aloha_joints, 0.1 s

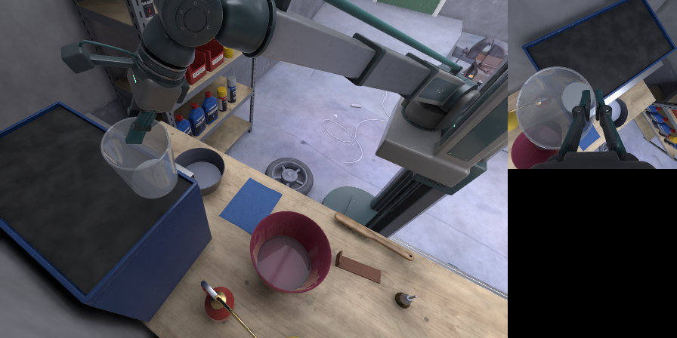R joints -60 112 246 246 -9 -81 -3, 586 845 1330, 39 36 -85, 84 -51 17, 6. Torso joints 678. Base. Camera 265 997 1628, 28 -54 -80, -85 -52 5
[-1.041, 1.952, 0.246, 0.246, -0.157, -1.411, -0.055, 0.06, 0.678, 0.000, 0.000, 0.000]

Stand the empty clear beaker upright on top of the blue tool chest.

[-0.983, 1.926, 0.260, 0.260, 0.003, -1.395, -0.044, 0.00, 0.678, 0.000, 0.000, 0.000]
